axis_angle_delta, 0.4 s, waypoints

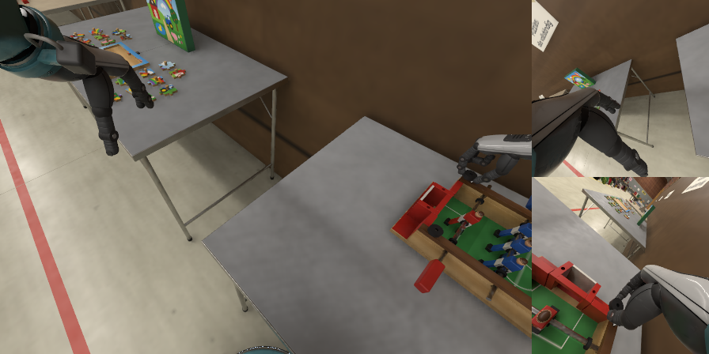R 566 -453 116, 0 0 -100, 75 67 0, 10, tips 15 29 124, 15 63 125, 7 45 63. L 448 244 319, -3 0 -100, -100 0 3, 96, tips 15 12 123, 21 -106 124, 4 -106 125. Base. Camera 161 6 555, 63 5 -77, 8 -100 0

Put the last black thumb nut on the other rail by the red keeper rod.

right position: 1.1 -2.9 0.0; rotation: -0.05 -0.05 1.00 6.1; gripper: 0.0; thumb: 0.2 1.7 -0.5; index: 0.3 -1.6 -0.5; middle: 0.0 0.0 0.0
left position: 0.0 0.0 0.0
base: 0.0 0.0 0.0
